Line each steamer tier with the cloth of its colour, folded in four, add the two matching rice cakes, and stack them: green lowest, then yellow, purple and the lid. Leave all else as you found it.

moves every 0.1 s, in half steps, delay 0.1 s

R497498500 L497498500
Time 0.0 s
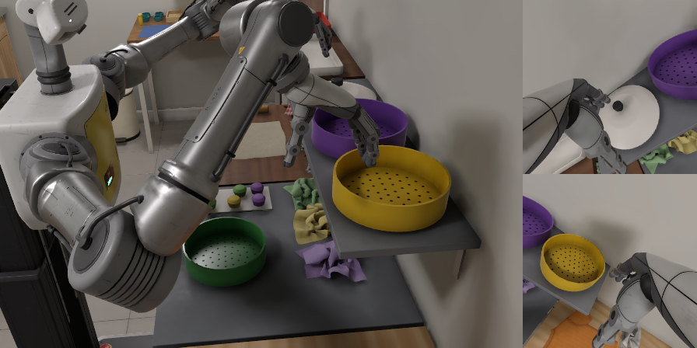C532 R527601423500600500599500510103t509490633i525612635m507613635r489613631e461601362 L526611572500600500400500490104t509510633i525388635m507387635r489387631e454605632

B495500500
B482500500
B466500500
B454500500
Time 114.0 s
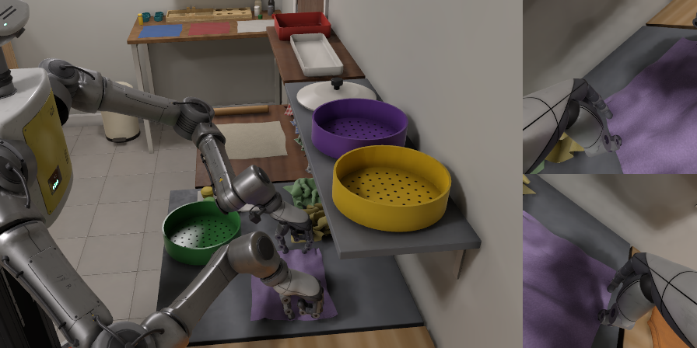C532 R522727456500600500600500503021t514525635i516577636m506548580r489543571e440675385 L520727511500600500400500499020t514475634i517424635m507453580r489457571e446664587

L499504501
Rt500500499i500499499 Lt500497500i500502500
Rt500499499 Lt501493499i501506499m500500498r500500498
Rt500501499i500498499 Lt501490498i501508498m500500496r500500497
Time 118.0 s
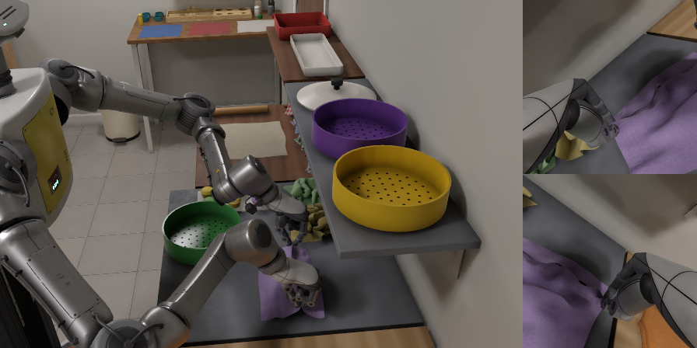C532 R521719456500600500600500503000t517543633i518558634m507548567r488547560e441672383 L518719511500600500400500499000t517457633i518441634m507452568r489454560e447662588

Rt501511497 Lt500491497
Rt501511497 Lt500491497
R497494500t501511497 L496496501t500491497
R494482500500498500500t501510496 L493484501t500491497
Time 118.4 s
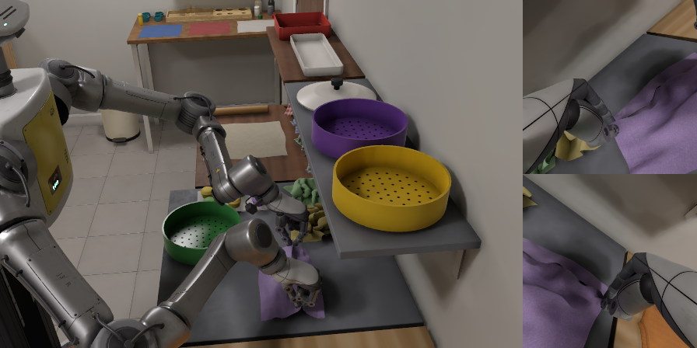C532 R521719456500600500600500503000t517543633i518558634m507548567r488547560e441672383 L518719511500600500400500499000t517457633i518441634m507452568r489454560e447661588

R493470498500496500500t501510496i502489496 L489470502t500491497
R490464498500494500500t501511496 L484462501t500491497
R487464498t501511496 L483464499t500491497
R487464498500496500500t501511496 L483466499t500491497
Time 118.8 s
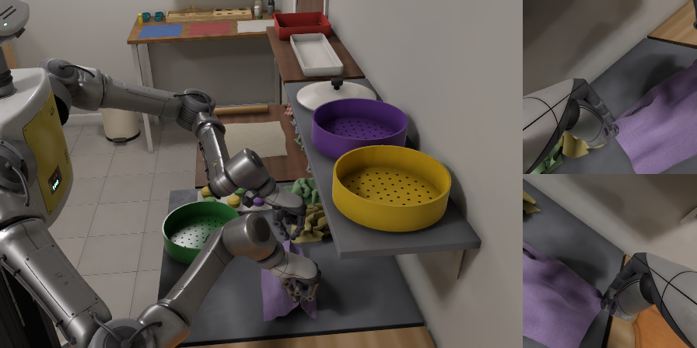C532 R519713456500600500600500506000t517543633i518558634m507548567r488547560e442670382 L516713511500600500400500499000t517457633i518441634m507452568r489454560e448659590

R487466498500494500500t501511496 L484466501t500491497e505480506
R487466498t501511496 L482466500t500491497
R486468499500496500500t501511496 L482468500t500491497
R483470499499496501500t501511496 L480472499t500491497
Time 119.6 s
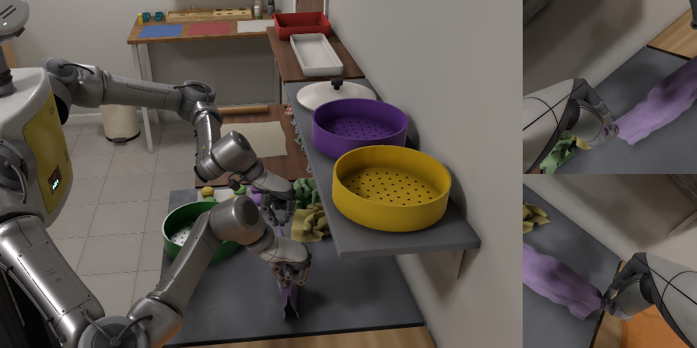C532 R514701454500600500599500512000t517543633i518558634m507548567r488547560e441663376 L508701510500600500400500499000t517457633i518441634m507452568r489454560e448653593

R477474499t501511496 L475474499t500490496
R476474497500496500500t501511496 L472476499t500490496i501510496
R475474499t501511496 L472476499t501489496i502511496
R472478499499496501500t501511496 L472476499t501489496
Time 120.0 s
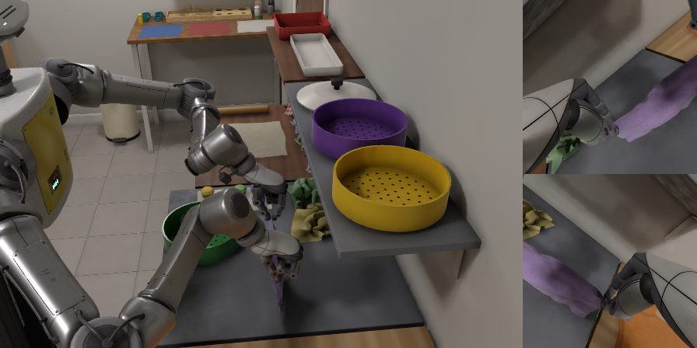C532 R509696454501600500599499514000t517543633i518558634m507548567r488547560e440660373 L503696509500600500400500499000t517457633i518442634m507452568r489454560e448652594

R470478500t501511496 L472476499t501489496e503488503
R469478498501496501500t501511496 L472478499t501489496e503488503
R469478498t501511496 L469480498t501488496e503490503
R468480497500496500500t501511496 L466482498t501488496
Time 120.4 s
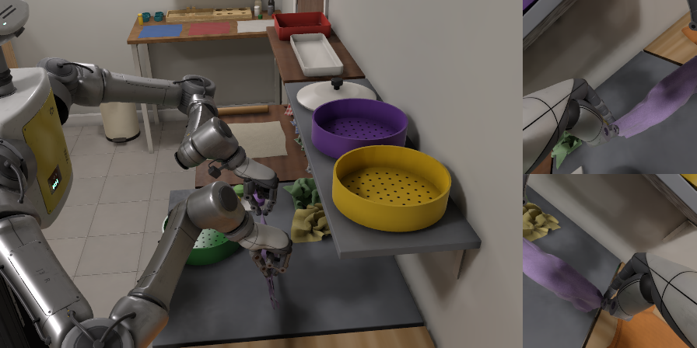C532 R503691453500600500599500517000t517543633i518558634m507548567r488547560e439658371 L498691509500600500400500499000t517457633i518442634m507452568r489454560e449650595

R469482498t501511496 L469482498t501488496
R479488500t501511496 L482488500t501489496
Rt501511496 Lt501488496
Rt501511496 Lt501488496
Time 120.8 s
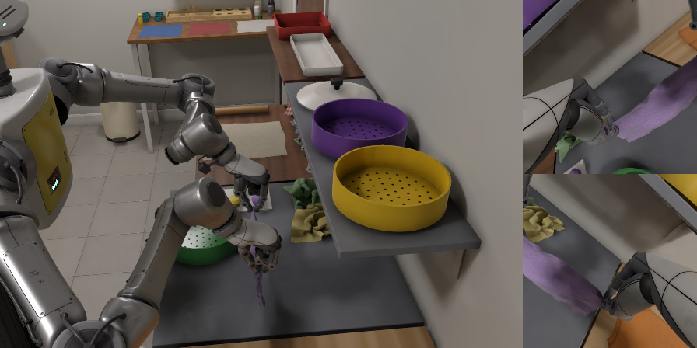C532 R498689453500600500598500518000t517543633i518558634m507548567r488547560e437656368 L493689508500600500400500499000t517457633i518442634m507452568r489454560e449649595

Rt501511496 Lt501488496
Rt501511496 Lt501488496
Rt501511496 Lt501488496
Rt501511496 Lt501488496
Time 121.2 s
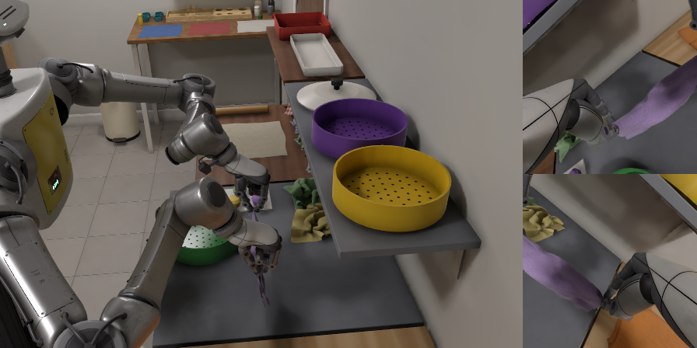C532 R498689453500600500598500518000t517543633i518558634m507548567r488547560e437656368 L493689508500600500400500499000t517457633i518441635m507452568r489454560e449649595

Rt501511496 Lt501488496
Rt501511496 Lt501488496
Rt501511496 Lt501488496
Rt501511496 Lt501488496
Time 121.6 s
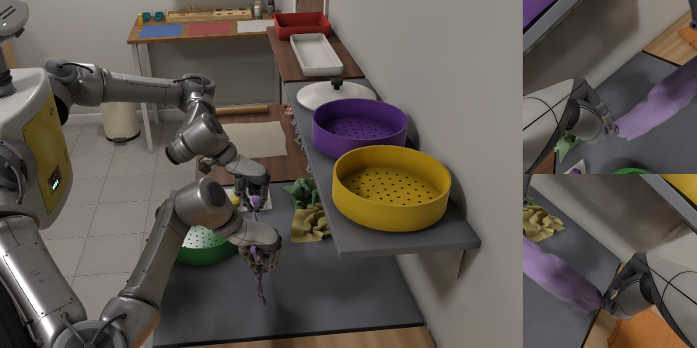C532 R498689453500600500598500518000t517543633i518558634m507548567r488547560e437656368 L493689508500600500400500499000t517457634i518441635m507452568r489454560e449649595

Rt501511496 Lt501488496
Rt501511496 Lt501488496
Rt501511496 Lt501488496i502512496
Rt501511496 Lt501488496
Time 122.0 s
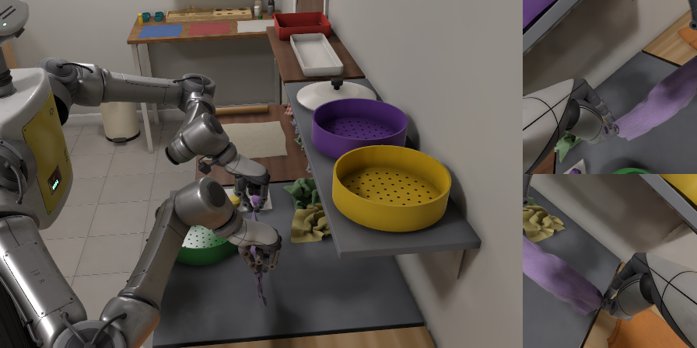C532 R498689453500600500598500518000t517543633i518558634m507548567r488547560e437656368 L493689508500600500400500499000t517456634i518441635m507452568r489454560e449649595

Rt501511496 Lt501488495
Rt501511496 Lt501487495i501513495
Rt501511496 Lt501487495
Rt501511496 Lt501487495
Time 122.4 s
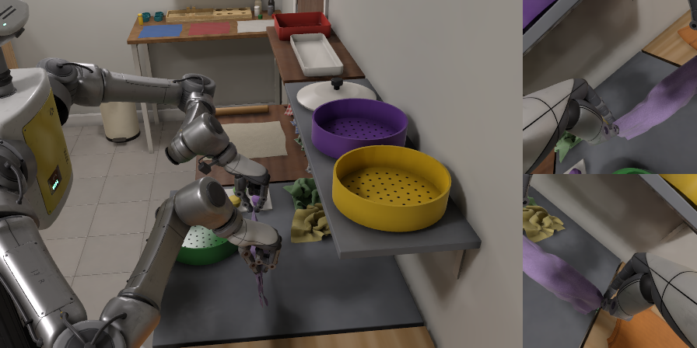C532 R498689453500600500598500518000t517543633i518558634m507548567r488547560e437656368 L493689508500600500400500499000t517457634i518442635m507452568r489454560e449649595

Rt501511496 Lt501487495
Rt501511496 Lt501487495
Rt501511496 Lt501487495
R500500500500494500500t501511496 L489500497500498500500t501487495
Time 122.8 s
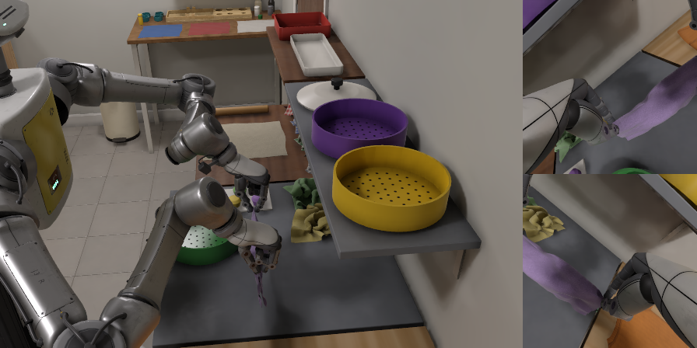C532 R498689453500600500598500518000t517543633i518558634m507548567r488547560e437656368 L493689508500600500400500499000t517457634i518442635m507452568r489454560e449649595

R506502497500486500500t501511496 L474502492500494500500t501487495
R510506493500482500500t501511496 L463506485500492500500t501487495
R512506495500480500500t501511496 L461508484500490500500t501487495
R512508495500480500500t501511496 L464508481500490500500t501487495
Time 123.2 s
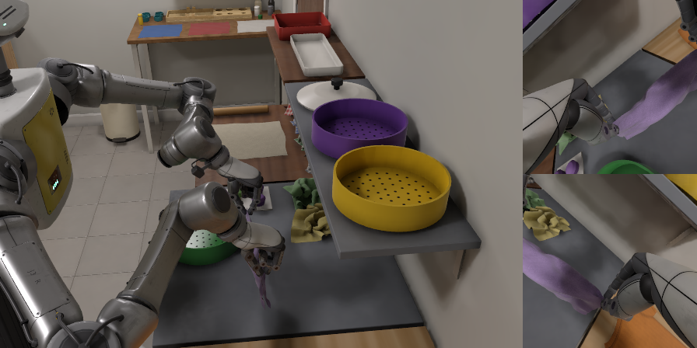C532 R500690452500600500596500528000t517543633i518558634m507548567r488547560e436655366 L488690506500600500400500494000t517457634i518442635m507452568r489454560e449651593

R513508496500480500500t501511496 L468508483500490500500t501487495
R516508497501480499500t501511496 L474510483500490500500t501487495e507508475
R517508498501480499500t501511496 L478510485500490500500t501487495e510498478
R516510499500480500500t501511496 L482510484500492500500t501487495e513492475
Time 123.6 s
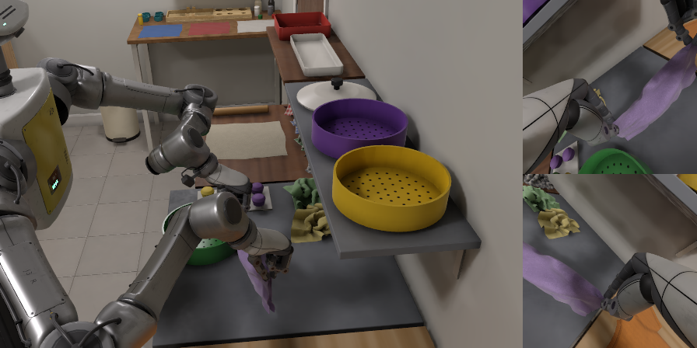C532 R504692451500600500591500542000t517543633i518558634m507548567r488547560e435653365 L482692502500600500401500487000t517457634i518442635m507452568r489454560e450655588

R516512499500482500500t501511496 L484512482500490500500t501487495e513494472
R518512500500482500500t501511496 L488512478500490500500t501487495e513492469
R520512501500482500500t501511496 L490512477500490500500t501487495e513492467
R520512501501482499500t501511496 L491512478500490500500t501487495e512494468
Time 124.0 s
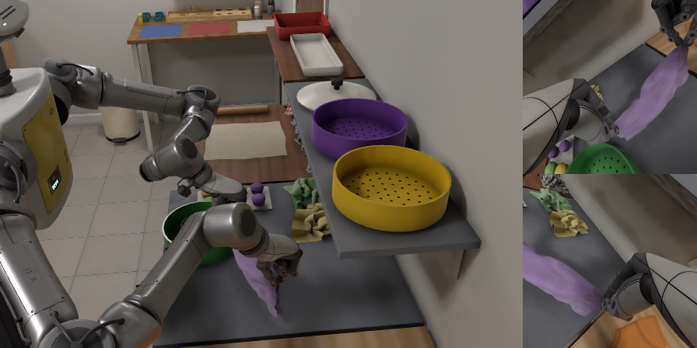C532 R508695450499600500584501554000t517543633i518558634m507548567r488547560e435652364 L480695498500600500402500480000t517457634i518442635m507452568r489454560e453653582

R521514500501482499500t501511496 L491514481500490500500t501487495e511494471
R523512501499484499500t501511496 L494514484500490500500t501487495e510492472
R522514504499484499500t501511496 L495516488500488500500t501487495e508494476
R524514505501484499500t501511496 L498514491500490500500t501487495e507492481
